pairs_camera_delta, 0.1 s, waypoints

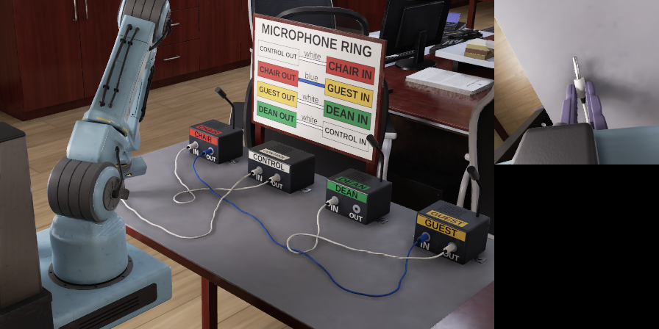R -347 64 1895, -25 69 68, 84 -19 51, 12. Base. Camera 814, 1 -92 -39

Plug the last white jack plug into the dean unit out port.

position x=+7 y=-38 z=-19 rotation rx=-0.5 ry=+0.7 rz=-0.3 grip=-12 | base forward=+0 left=+0 turn_left=+0.0
